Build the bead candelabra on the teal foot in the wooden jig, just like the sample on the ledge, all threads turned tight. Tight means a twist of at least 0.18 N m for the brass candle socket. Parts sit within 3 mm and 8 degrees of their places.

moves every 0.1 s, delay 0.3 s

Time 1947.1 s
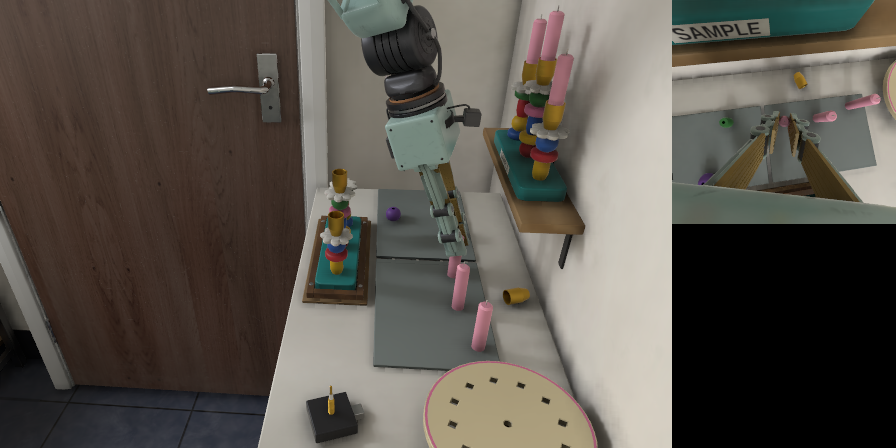C533 R549628436532594489467500406018e453464401

R500490500
R500484500
R500490499
R501505499
R501512500
R500510500
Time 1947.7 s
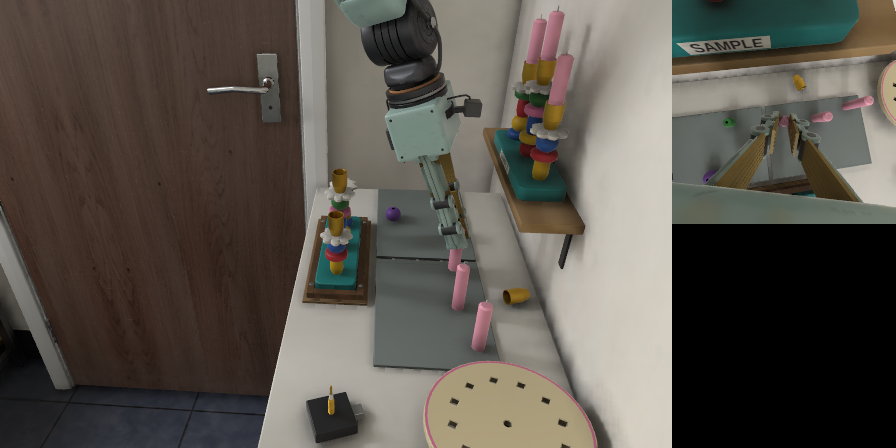C533 R549624436532594489467500406018e451461401

hold
hold
hold
hold
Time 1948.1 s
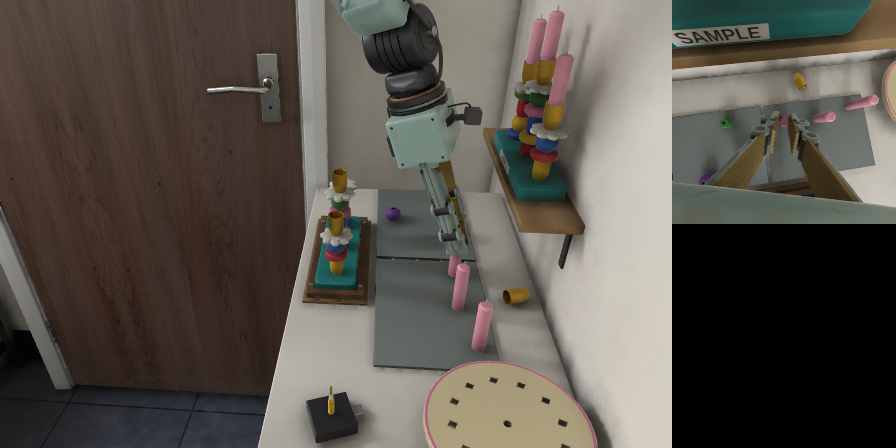C533 R550628436532594488467500406018e453464401

R500501500500500500511
hold
hold
hold
hold
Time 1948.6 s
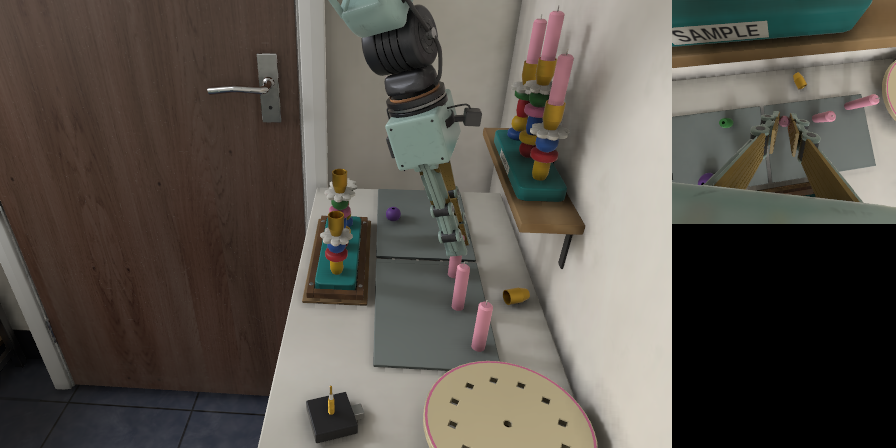C533 R549628436532594489467500406018e453464401

hold
R500483500
R500467500500500500506
R499466500
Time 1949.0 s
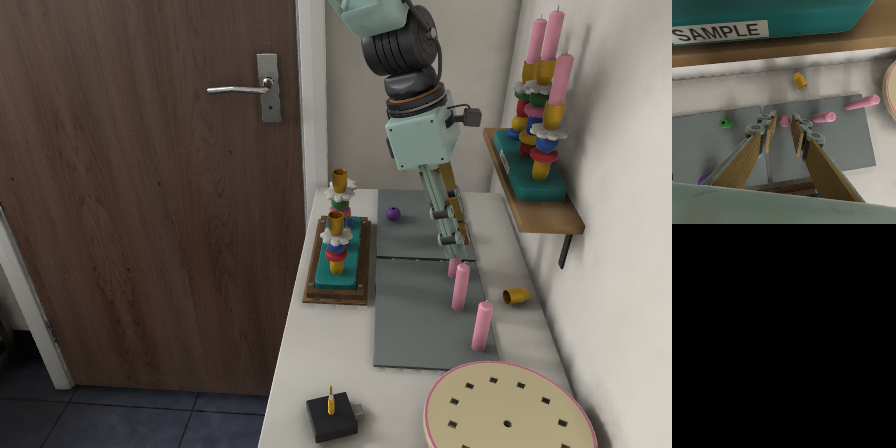C533 R549628436532594489467500406030e453464401

R500480500
R500494500
R500497500
hold
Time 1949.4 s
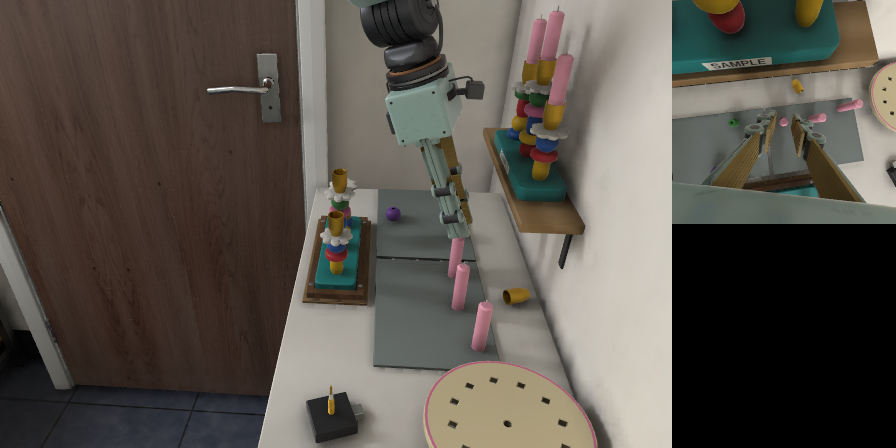C533 R549616436532594489467500406036e449457399

hold
hold
hold
R501515500
R501530500
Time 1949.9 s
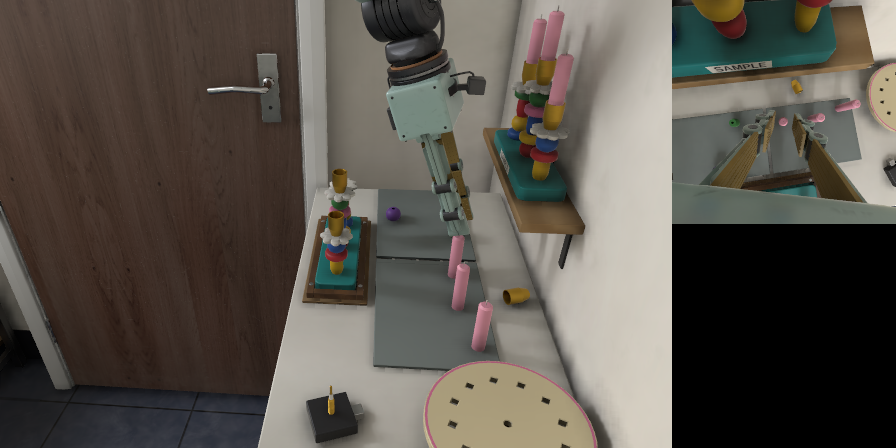C533 R549616436532594489467500406036e449456399

R501533500
R500522499
R500510500
hold
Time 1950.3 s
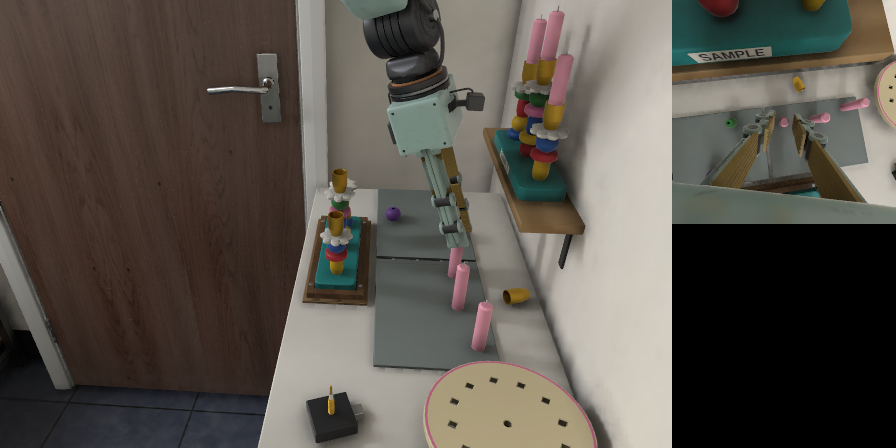C533 R550626436532594488467499406036e452462401

hold
R500499500500500500478
R500500500
hold
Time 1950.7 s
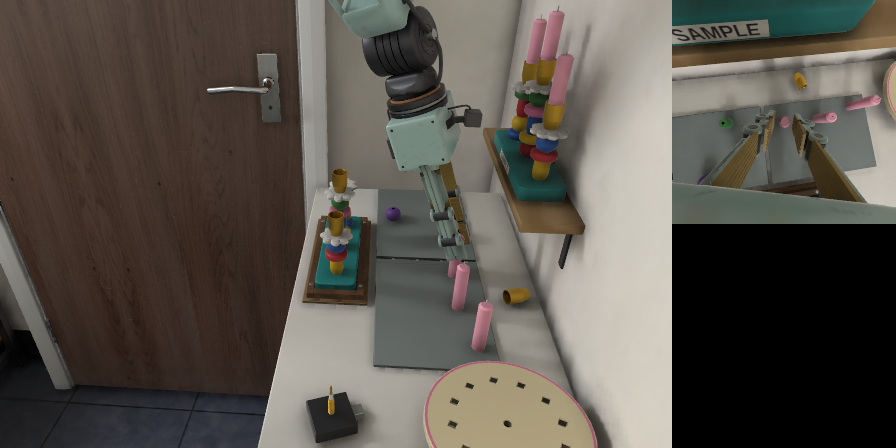C533 R550628436532594489467500406036e453464401

hold
hold
hold
R500500500500500500493
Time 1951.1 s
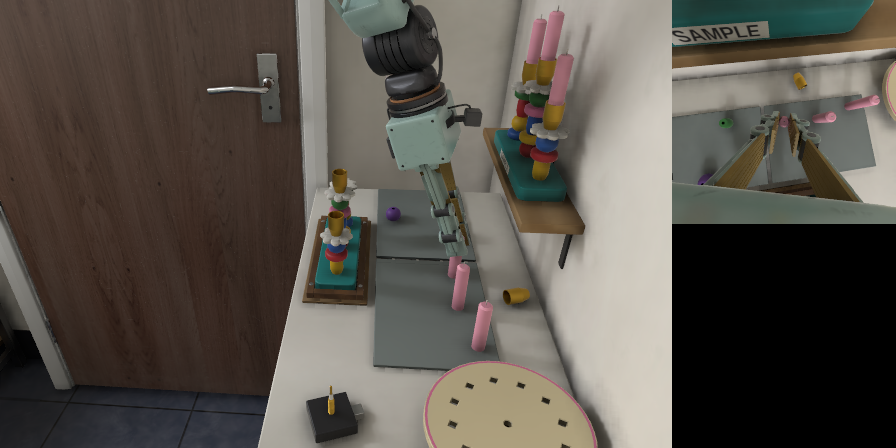C533 R550628436532594488467500406019e453464401

R500500500500500500504
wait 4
R500491500
R500484500
R499490500
R500504500
R501512500
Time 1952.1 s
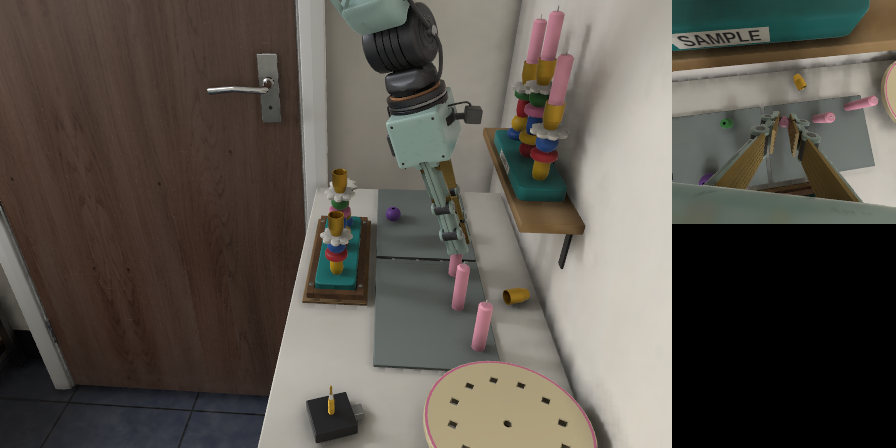C533 R550624436532594489467500406018e452462401

R500510500
R500506500
hold
hold
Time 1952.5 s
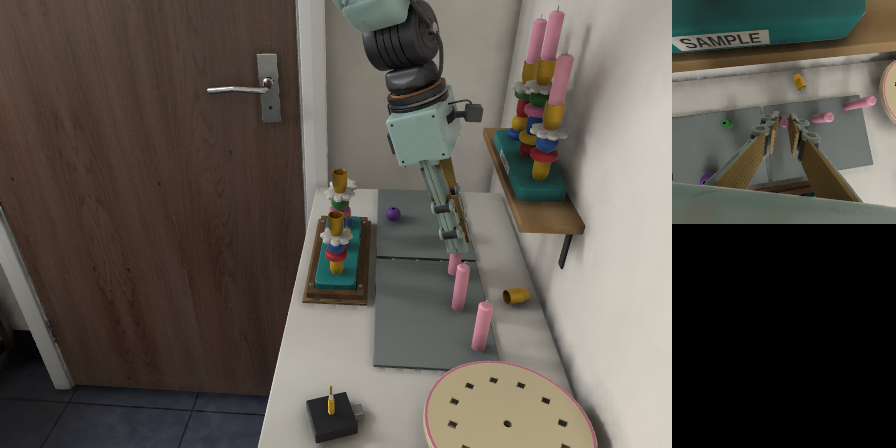C533 R550627436532594488467500406018e453464401

R500500500
R500501500500500500511
hold
R500500500
hold
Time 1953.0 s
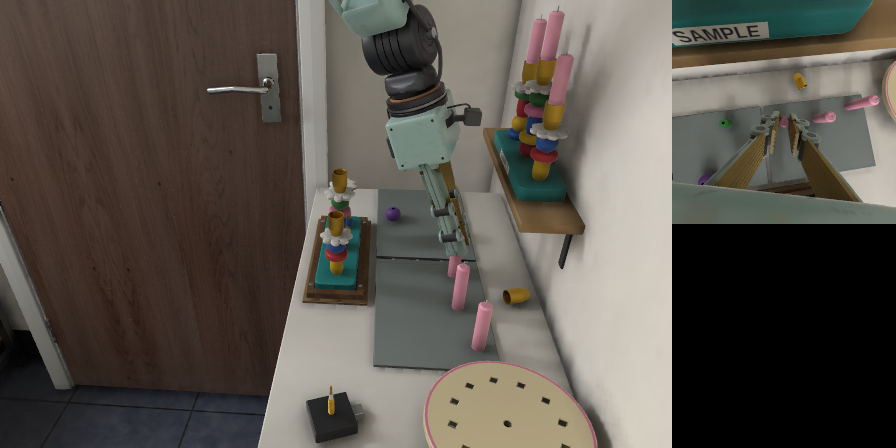C533 R550628436532594488467500406018e453464401

hold
hold
R500483500
R500468500500500500506
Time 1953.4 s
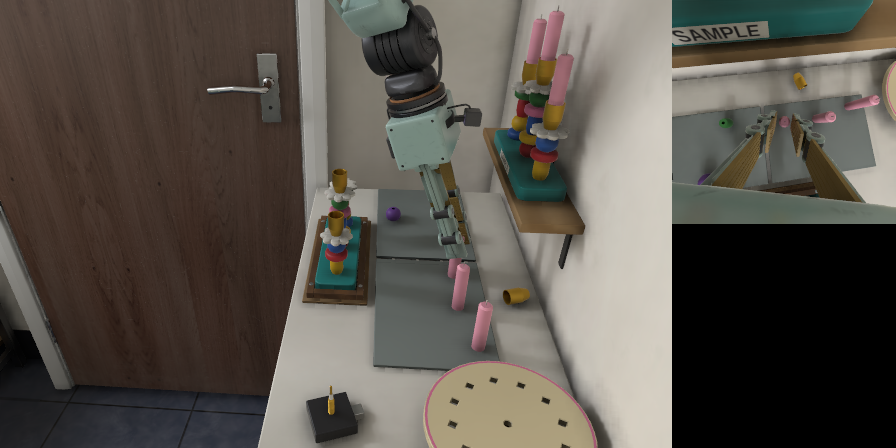C533 R550628436532594488467500406030e453464401

R499466500
R500480500
R500493500
hold
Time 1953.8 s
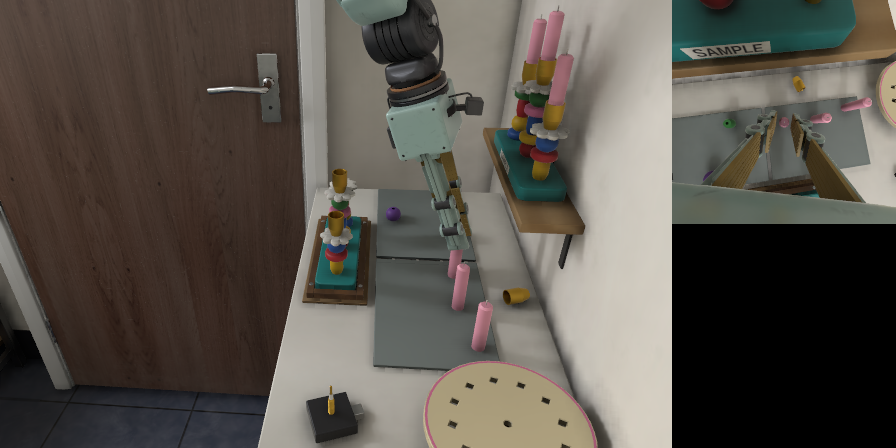C533 R549618436533594489467500406036e449457399

hold
hold
hold
hold
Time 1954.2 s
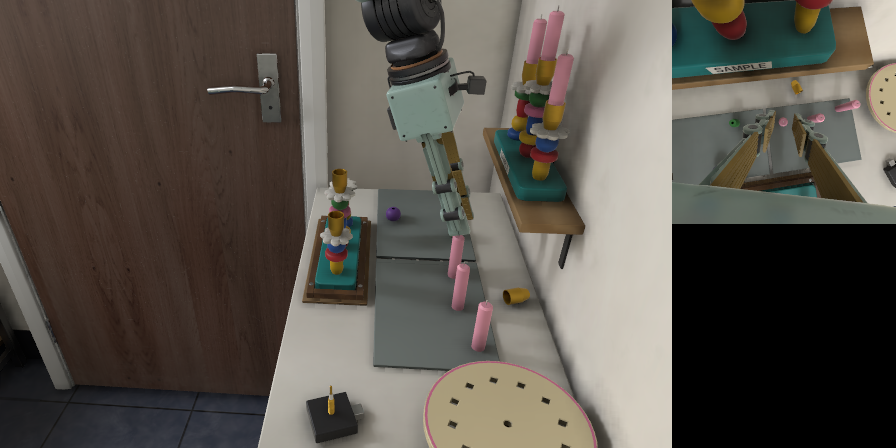C533 R549616436532594489467500406036e449457399

R500515500
R500530500
R501533500
R500522499
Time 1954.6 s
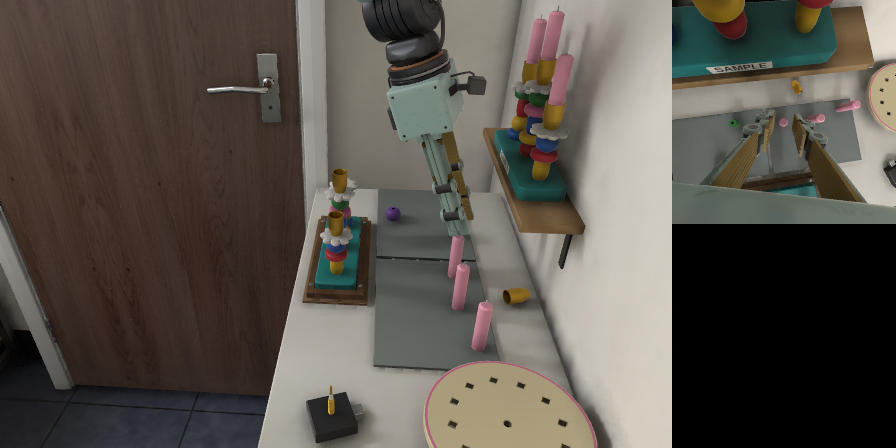C533 R549617436532594489467500406036e450458399

R500509500
R499505500
hold
R500499500501500500478
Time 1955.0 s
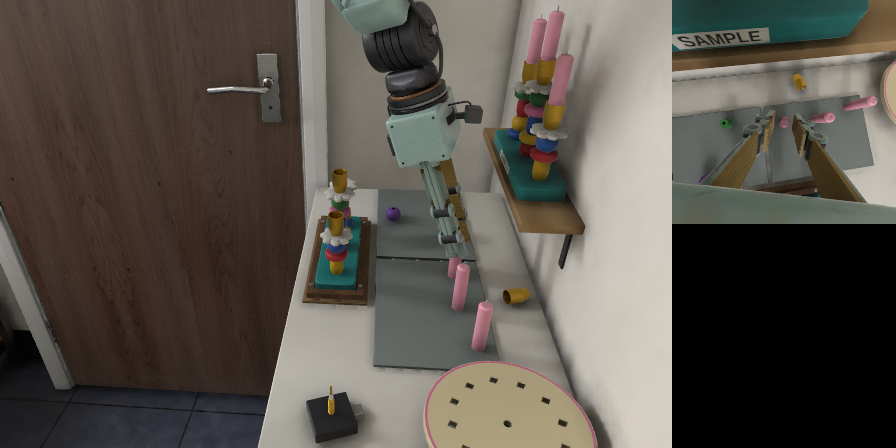C533 R550628436532594488467500406036e453464401

R500500500
hold
hold
hold
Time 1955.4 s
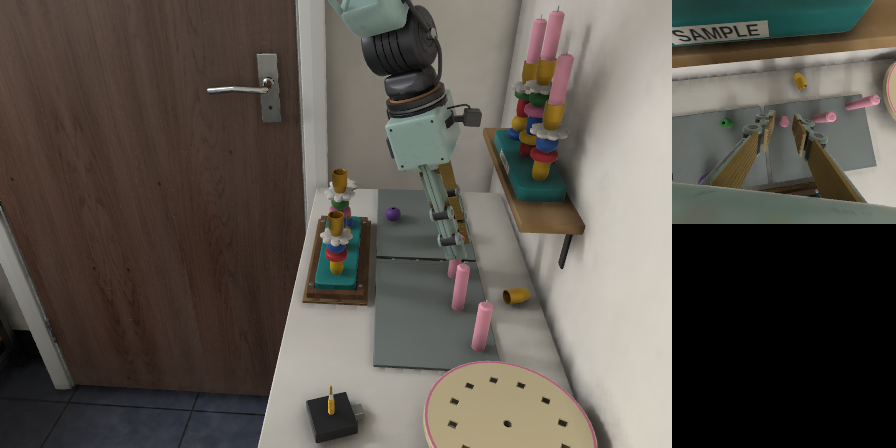C533 R549628436532594489467500406033e453464401

hold
hold
R500500500499500500493
R500500500499500500504
hold
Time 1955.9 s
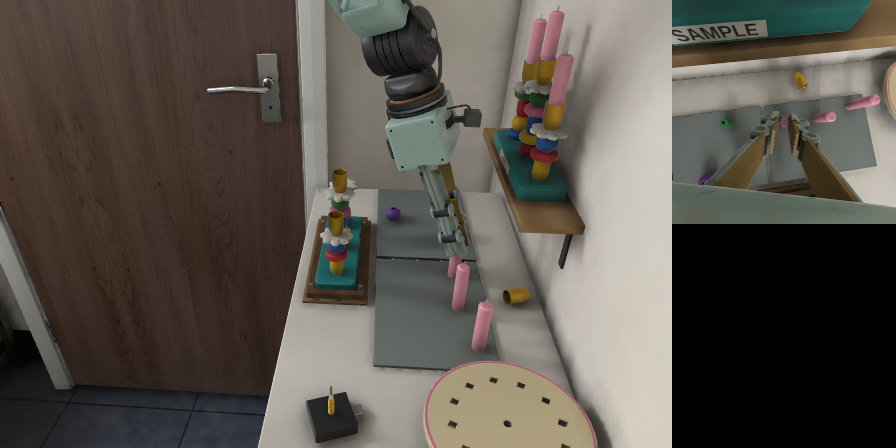C533 R549628436532594489467500406019e453464401

hold
hold
hold
R500491500
R500484500
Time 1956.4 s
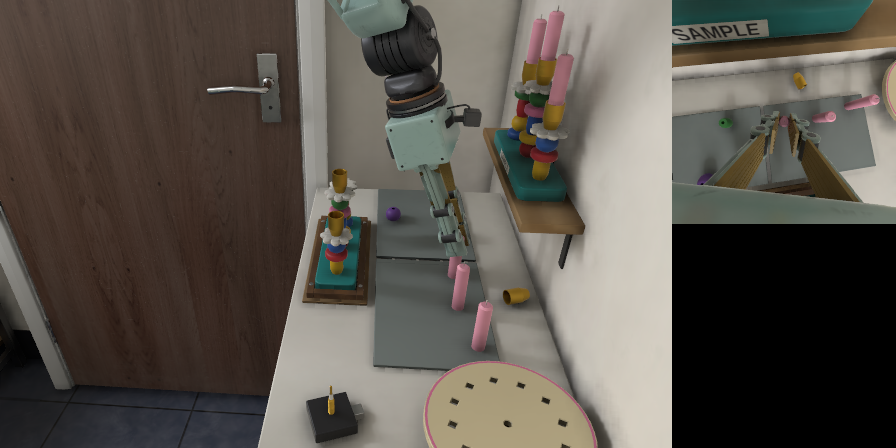C533 R549628436532594488467500406019e453464401

R500489500
R500504500
R501512500
R500510500
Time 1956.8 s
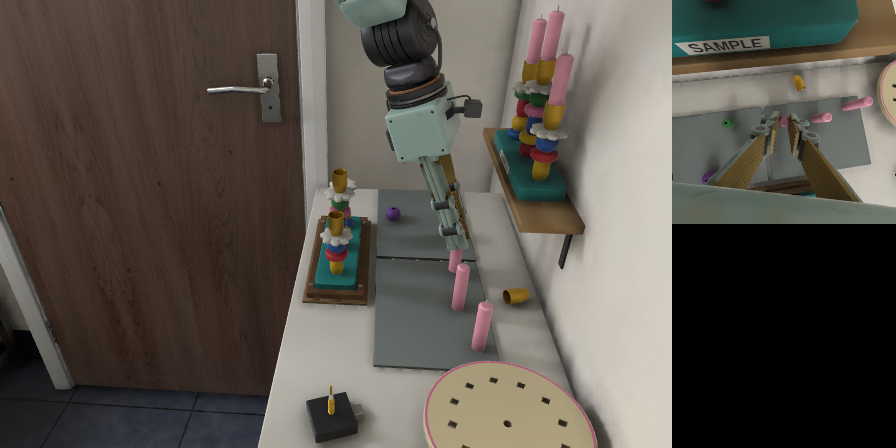C533 R549624436532594489467500406019e451461400

R500506500
hold
R500500500501500500500
hold
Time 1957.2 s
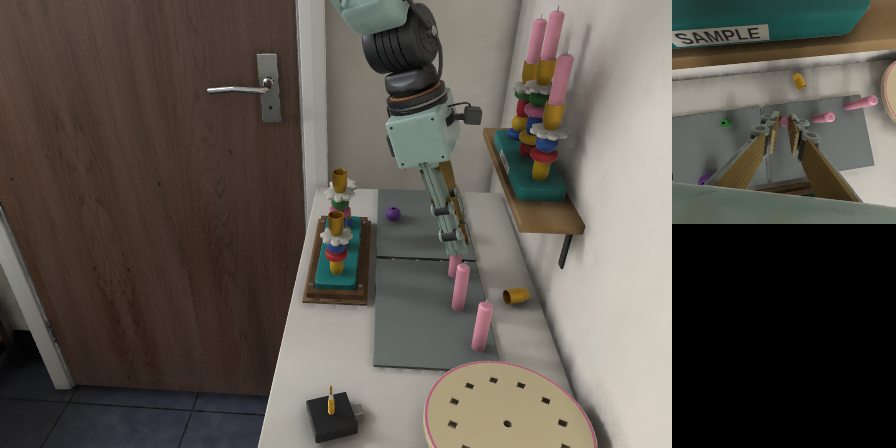C533 R550628436532594488467500406019e453464401

hold
R500500500500500500511
hold
hold
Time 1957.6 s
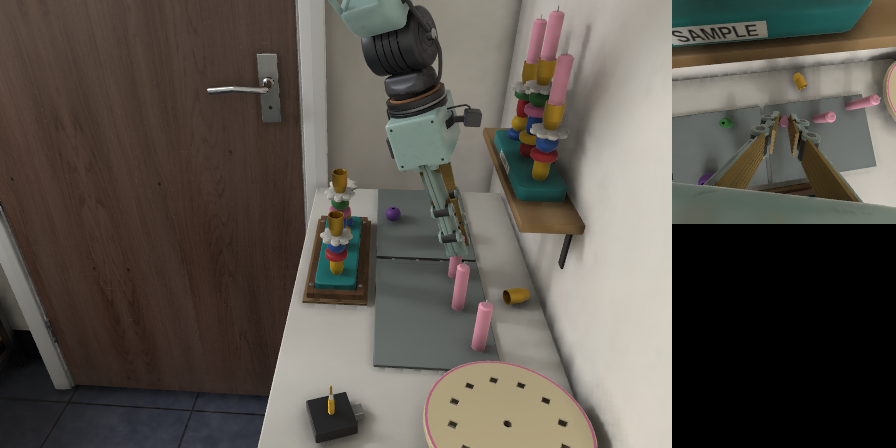C533 R550628436532594489467500406019e453464401

hold
hold
hold
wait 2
R499483500
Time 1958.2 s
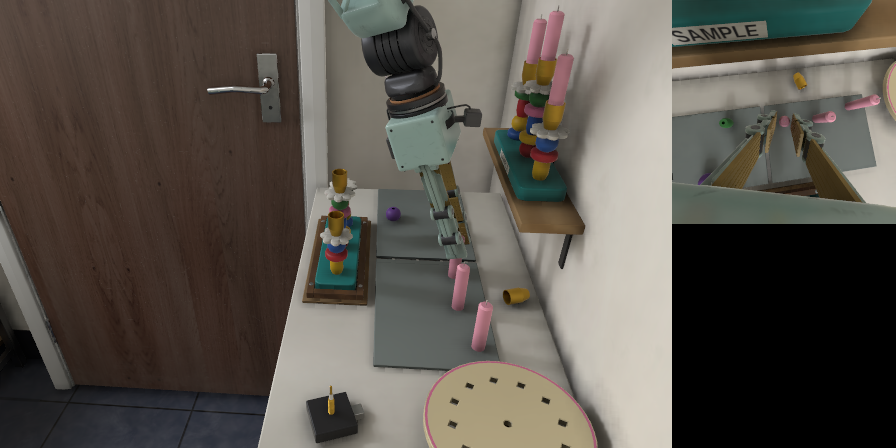C533 R550628436532594489467500406030e453464401

R499467500500500500506
R499466500
R500480500
R501493500
hold
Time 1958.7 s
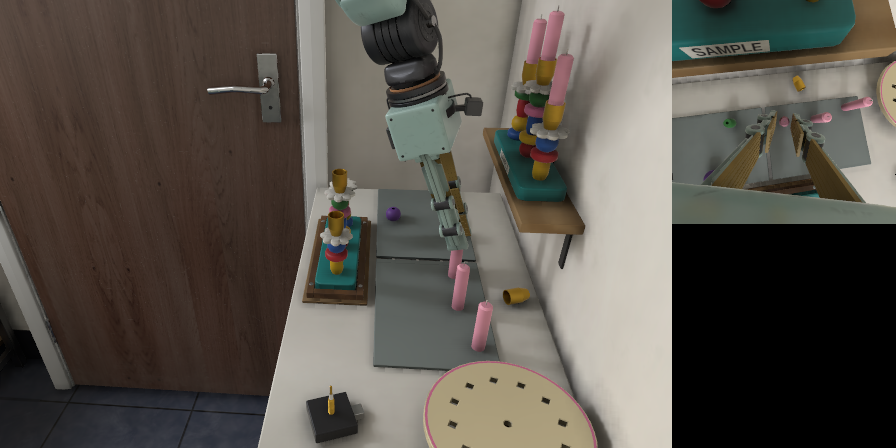C533 R549617436533594489467501406033e449457399

hold
R500501500
hold
hold
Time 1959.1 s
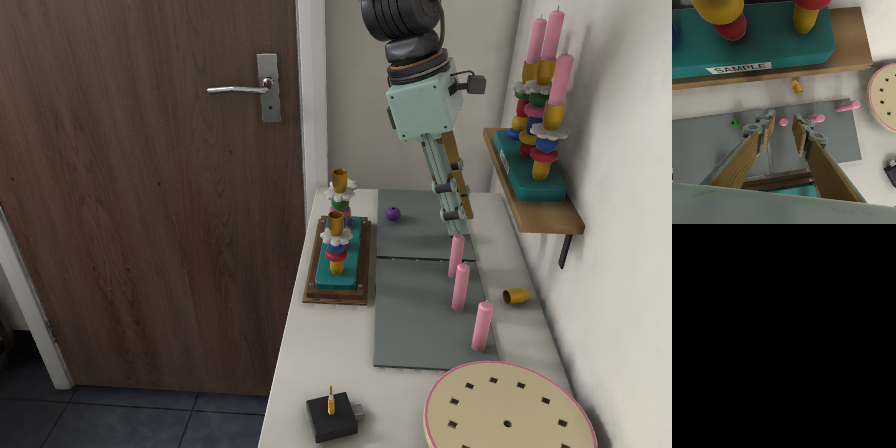C533 R549616436532594489467500406036e449456398

R500516500
R500530500
R501533500
R500522500
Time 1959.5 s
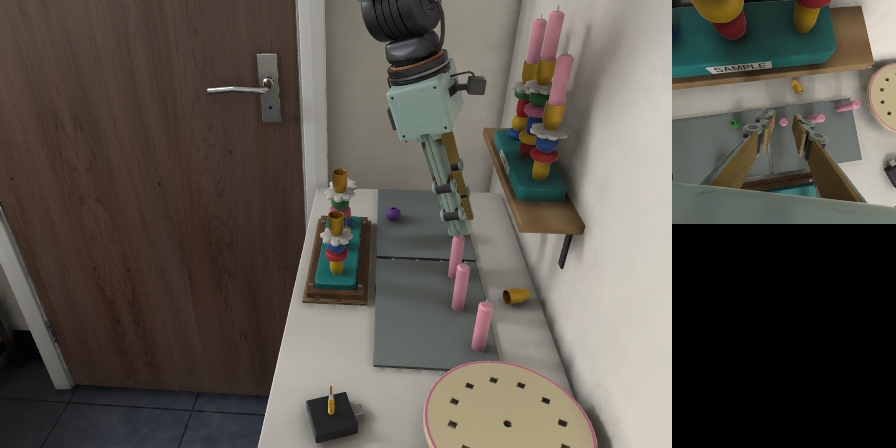C533 R549617436532594489467500406036e449457399

R500510500
R500505500500500500500
hold
R500499500500500500478
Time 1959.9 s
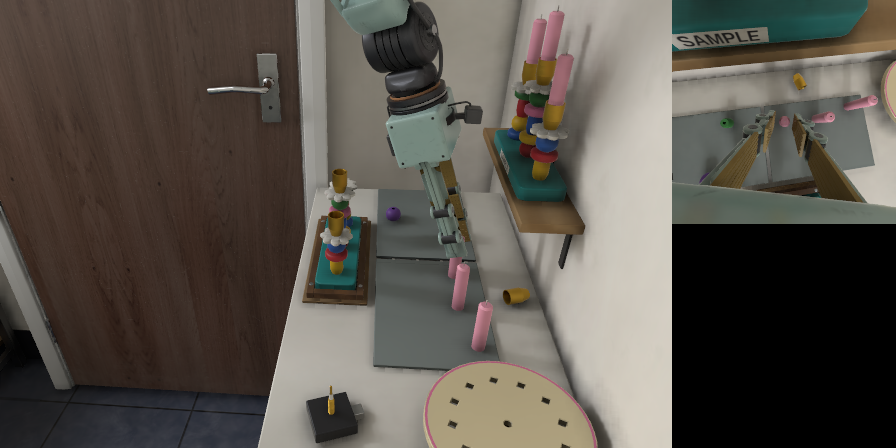C533 R550628436532594489467500406036e453464401

hold
hold
hold
hold
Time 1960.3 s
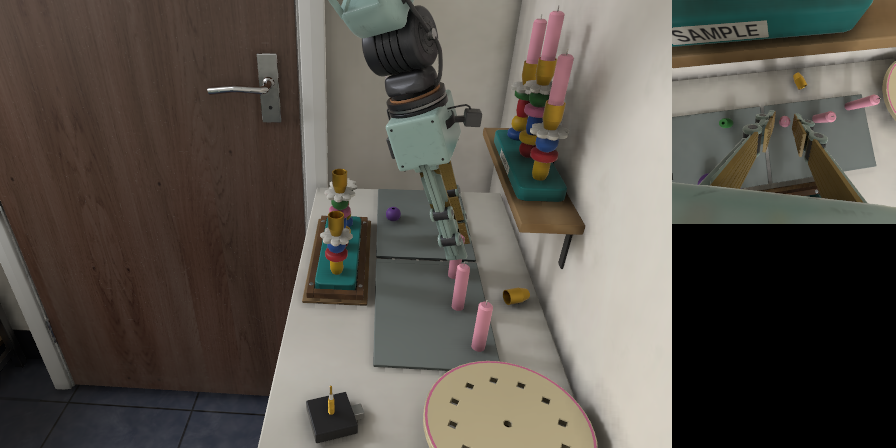C533 R550628436532594489467500406032e453464401

hold
hold
R500500500500500500493
R500500500500500500504
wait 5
R500491500
R500484500
R499490500
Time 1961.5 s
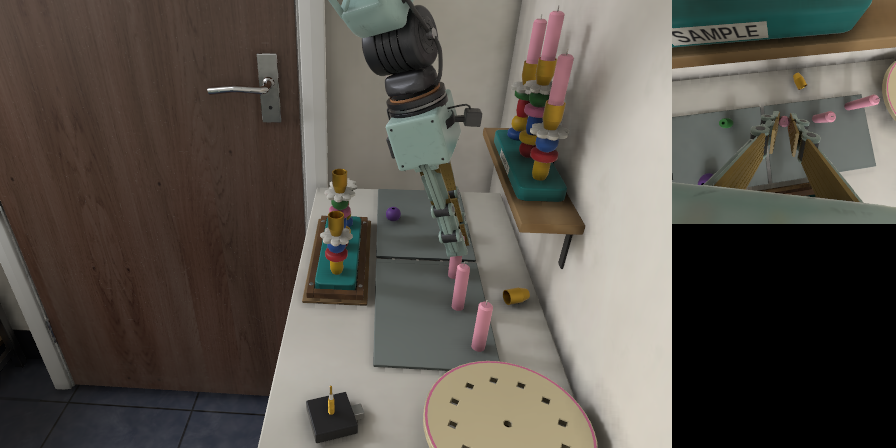C533 R550628436532594489467500406019e453464401

R500504500
R500512500
R500510500
R500506501
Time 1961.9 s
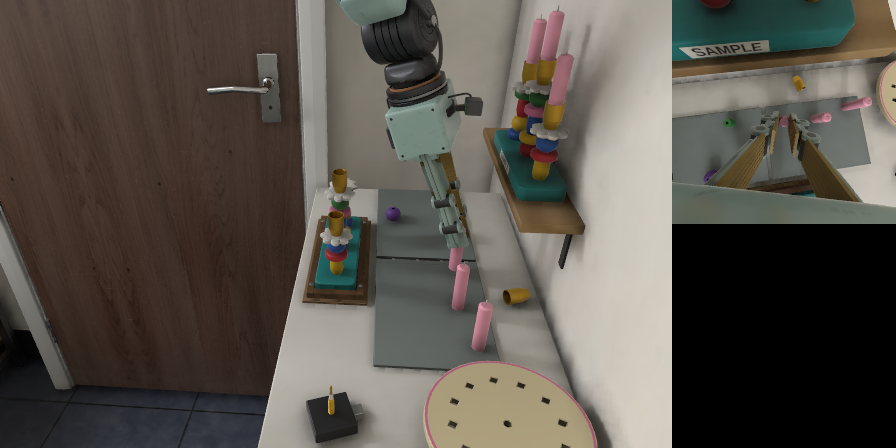C533 R549624436532594489467500406019e452462400

hold
hold
hold
R500500499500500500511
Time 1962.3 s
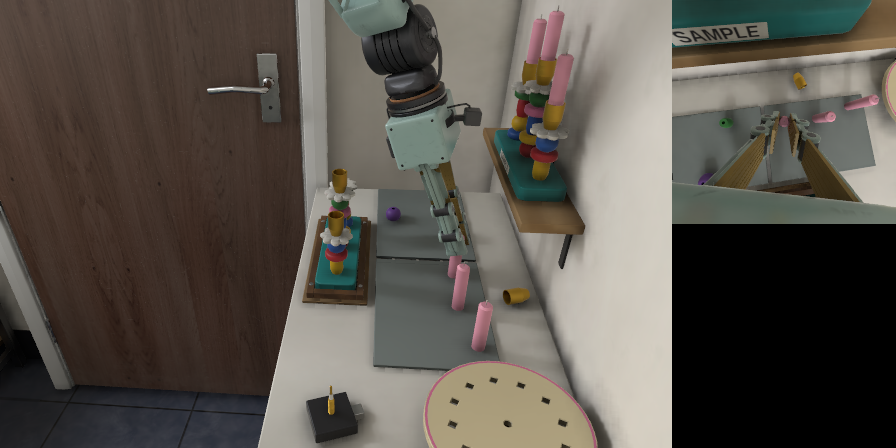C533 R549628436532594489467500406019e453464401

hold
R500500500
hold
hold
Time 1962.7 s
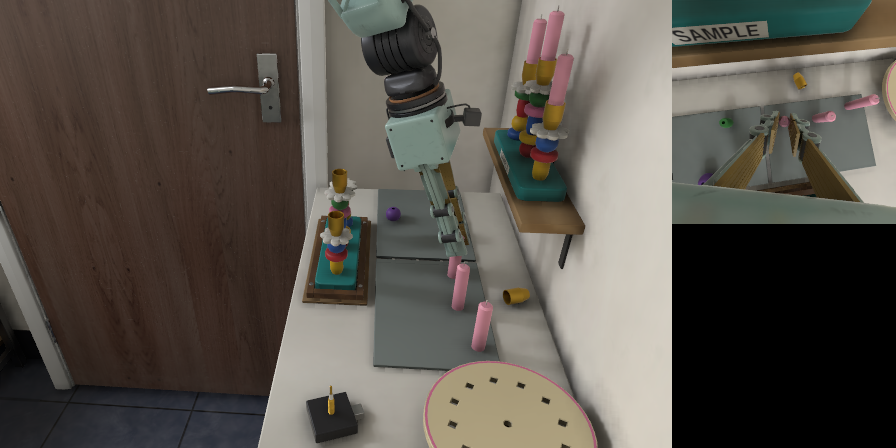C533 R549628436532594489467500406030e453464401

hold
R500483500
R500468500500500500506
R499467500
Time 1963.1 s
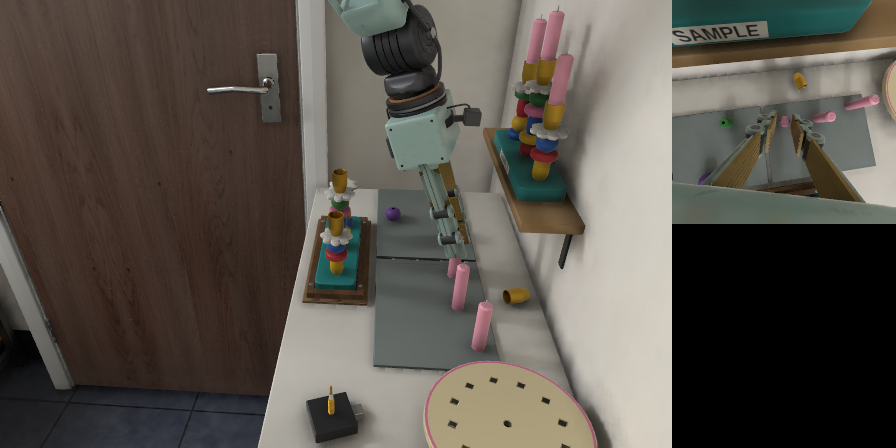C533 R549627436532594489467500406030e453464401

R500481500
R500493500
hold
hold
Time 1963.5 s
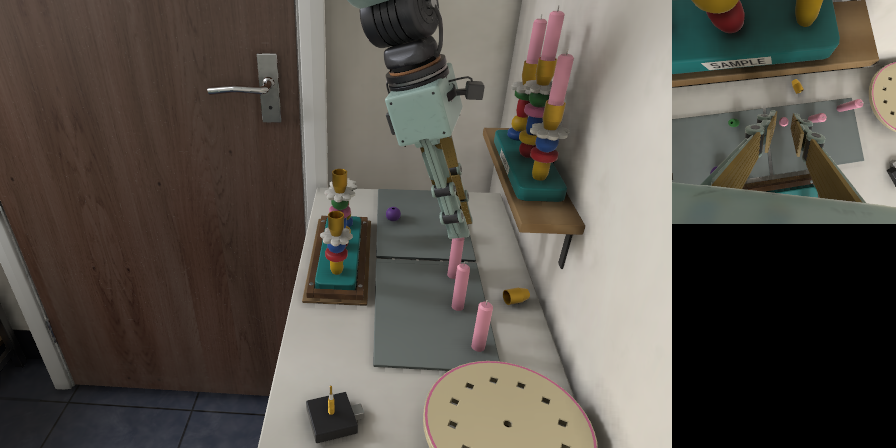C533 R549617436532594489467500406036e449457399

R501501500
hold
hold
hold
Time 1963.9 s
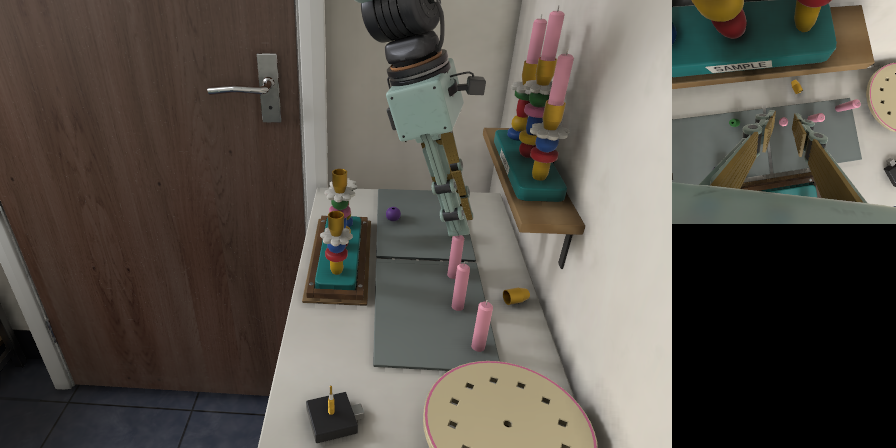C533 R549616436532594489467500406036e449456399

R500515500
R500530500
R501533500
R500522499
R500509500
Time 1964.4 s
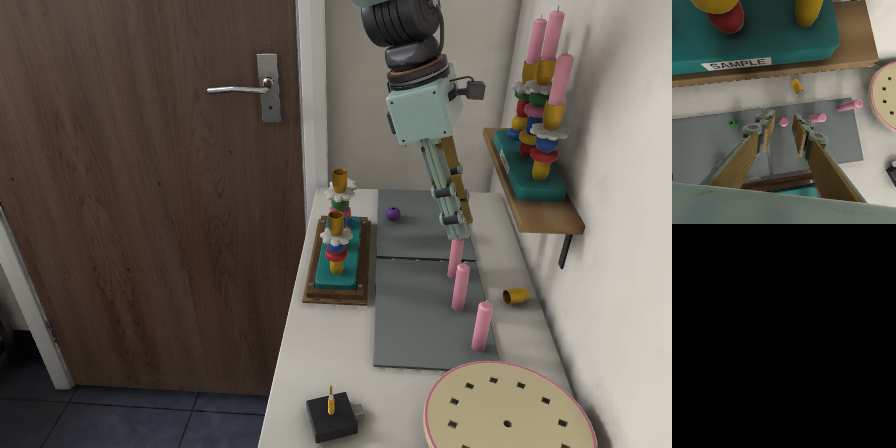C533 R550622436532594489467500406036e451460400

R499504500
hold
R500500500500500500478
hold
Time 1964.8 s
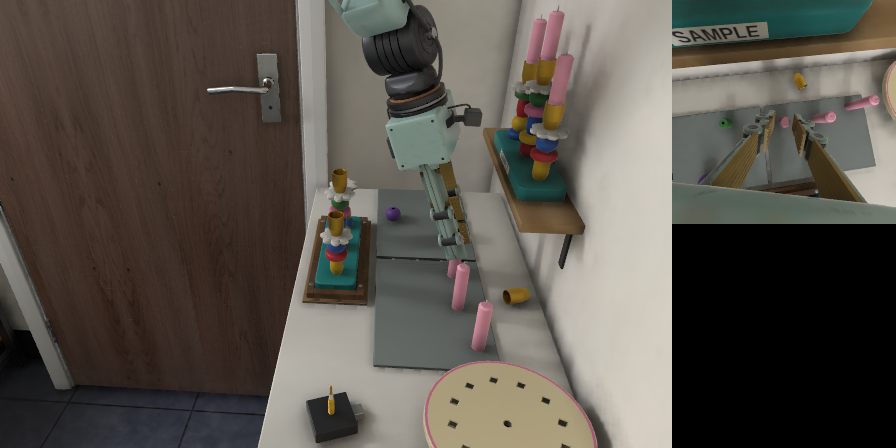C533 R550628436532594489467500406036e453464401

hold
hold
hold
hold
